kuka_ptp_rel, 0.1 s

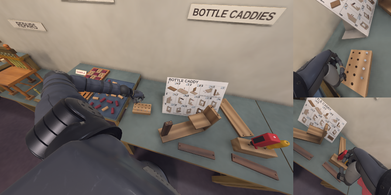R joints 52 88 -53 116 89 -52 -1, 468 -361 314, 0 1 -100, 88 48 1, 7, tips 18 31 106, 18 63 108, 7 44 74, -10 40 66, -21 39 59. L joints 20 78 -58 102 43 -23 35, 444 407 72, 0 0 -100, -98 21 0, 0, tips 18 -38 106, 19 -57 107, 7 -45 62, -10 -42 56, -22 -42 51. Torso joints 819. Base. Head 40 51. Camera 108 49 725, 48 41 -77, 64 -77 0

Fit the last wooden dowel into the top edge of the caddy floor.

L: PTP_REL {A1 1.48, A2 -0.92, A3 0.39, A4 1.47, A5 0.77, A6 -2.34, A7 -1.21}
L: GRIP(0.2)
